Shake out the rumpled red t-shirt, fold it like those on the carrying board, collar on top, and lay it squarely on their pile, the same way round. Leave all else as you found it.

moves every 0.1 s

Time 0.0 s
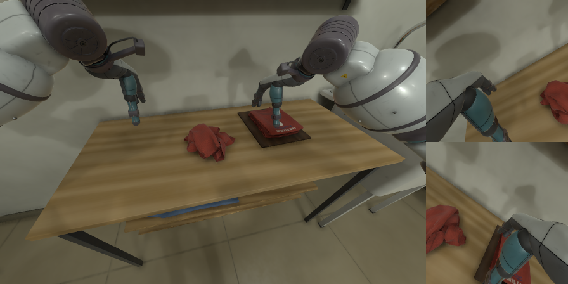C542 R551572370500600499472501596119t521486652i530630654m506630655e650569299 L439561356501600499528499404119t522514652i530370654m506370654e359544266

hold
L503502499t500497501i500503501m500504500
L508504498t500493501i500507501m500507500
L512506497t500490501i500510501m500510500
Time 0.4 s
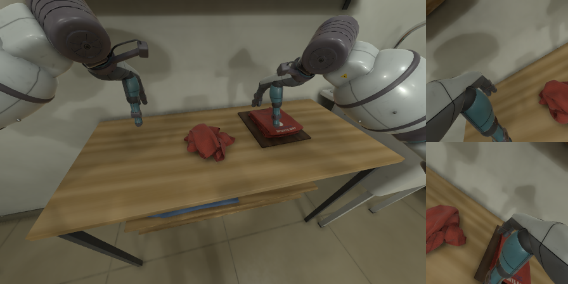C542 R551572370500600499472501596119t521486652i530630654m506630655e650569299 L441562356501600499528499404112t522508653i530376655m506375654e360544267

L514507497t500489500i500510500m500511500
L516509497t500490500i500509500m500511500
L517509496t499490500i500510500m500511500
L518510495t500490500i500510500m500510500
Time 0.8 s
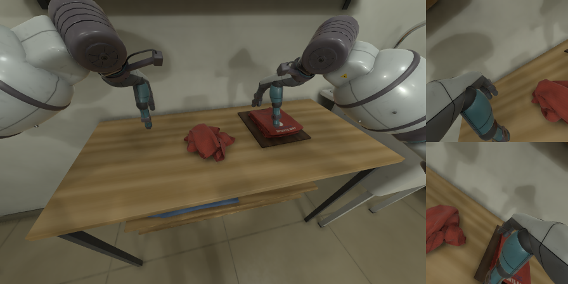C542 R551572370500600499472501596119t521486652i530630654m506630655e650569299 L448566354501600499528499404085t521495653i530389655m506389654e362546270

L520511495t500489500i500510500m500511500
L522511495t500489500i500510500m500511500e509503511
L522511495t500489500i500511500m500511500e509502511
L522511495t500490500i500511500m500511500
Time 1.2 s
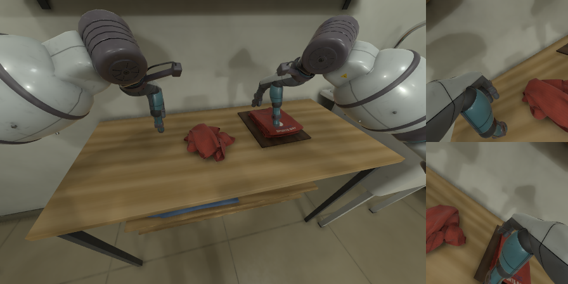C542 R551572370500600499472501596119t521486652i530630654m506630655e650569299 L457571352501600499528499404058t521482653i530403655m506403654e366548275

L522512494t500492500i500505500m500505500
L523512495t500498500i500504500m500504500
L524513495t500498500
L524513494i500504500
